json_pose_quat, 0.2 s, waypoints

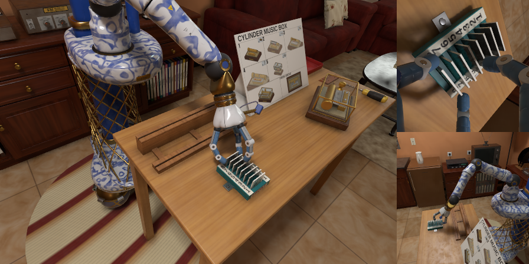R 711 73 62, 56 -8 -82, 43 -82 38, 60, tips 0 -41 147, 30 18 146, -33 20 146. Base. Camera 977 -313 555, -56 49 -67, 61 79 7
{"arm": {"position": [0.711, 0.073, 0.062], "rotation": [0.125, 0.915, 0.271, 0.271], "gripper": 0.060, "thumb": [0.000, -0.041, 0.147], "index": [0.030, 0.018, 0.146], "middle": [-0.033, 0.020, 0.146]}, "base": [0.000, 0.000, 0.000]}

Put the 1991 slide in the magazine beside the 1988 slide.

{"arm": {"position": [0.711, 0.073, 0.069], "gripper": 0.074, "thumb": [0.000, -0.046, 0.147], "index": [0.039, 0.023, 0.147], "middle": [-0.039, 0.023, 0.146]}}
